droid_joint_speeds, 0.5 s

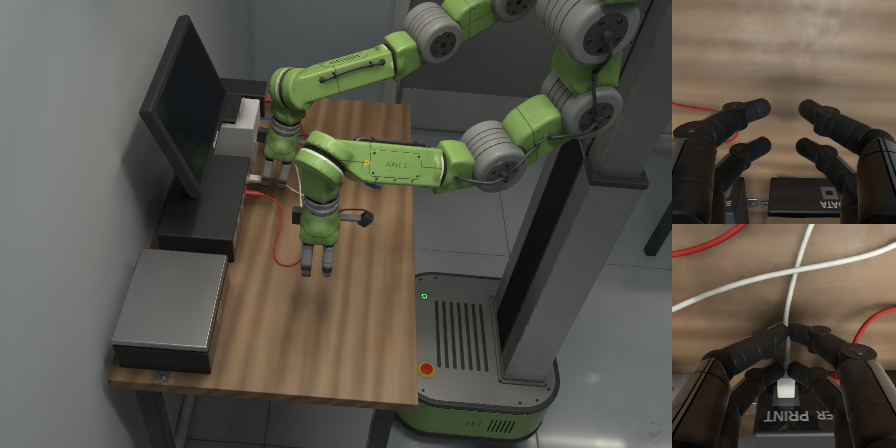R joints -27 17 36 31 22 -91 -36, 572 37 35, 16 0 -99, -1 100 0, 0, tips 19 -2 147, 18 9 147, -18 9 146, -18 -7 146. L joints 19 -17 58 65 49 -134 -59, 451 329 112, 0 0 -100, -1 100 0, 22, tips 18 19 147, 18 -19 146, -18 -19 146, -18 19 146. Torso joints 793. Base. Camera 419 1145 1086, 0 -69 -73, -100 -7 6

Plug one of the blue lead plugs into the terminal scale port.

[-0.02, -0.10, 0.07, 0.06, 0.01, -0.04, 0.03, 1.00, 0.000, 0.008, -0.007, 0.000, -0.010, -0.010, 0.000, -0.010, -0.010, 0.000, 0.010, -0.010, 0.00, -0.02, 0.01, 0.01, 0.00, 0.00, 0.00, 0.83, 0.000, 0.000, 0.000, 0.000, 0.000, 0.000, 0.000, 0.000, 0.000, 0.000, 0.000, 0.000, 0.000, 0.001, 0.000, 0.000]
